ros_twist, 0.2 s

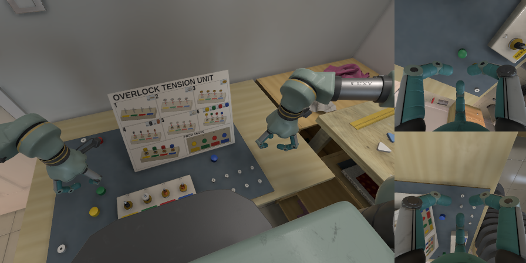R 358 -379 136, 0 0 -100, -91 42 0, 36, tips 0 -26 132, 23 13 133, -23 13 133. L 433 231 107, 0 0 -100, -49 -87 0, 30, tips 0 23 132, 20 -12 132, -20 -12 133. Base. Head -18 51. Camera 97 -25 659, 59 -20 -78, -32 -95 0

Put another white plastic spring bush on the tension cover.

right_twist: {linear: {x: 0.000, y: 0.000, z: 0.000}, angular: {x: 0.00, y: 0.00, z: 0.00}}
right_gripper: {position: 0.036}
right_thumb: {thumb_x: 0.000, thumb_y: 0.000, thumb_z: 0.000}
right_index: {index_x: 0.000, index_y: 0.000, index_z: 0.000}
right_middle: {middle_x: 0.000, middle_y: 0.000, middle_z: 0.000}
left_twist: {linear: {x: 0.107, y: 0.184, z: -0.058}, angular: {x: 0.00, y: 0.00, z: 0.00}}
left_gripper: {position: 0.030}
left_thumb: {thumb_x: 0.000, thumb_y: 0.000, thumb_z: 0.000}
left_index: {index_x: 0.000, index_y: 0.000, index_z: 0.000}
left_middle: {middle_x: 0.000, middle_y: 0.000, middle_z: 0.000}
cmd_vel: {linear: {x: 0.000, y: 0.000}, angular: {z: 0.00}}
head: {pan: 0.00, tilt: 0.00}
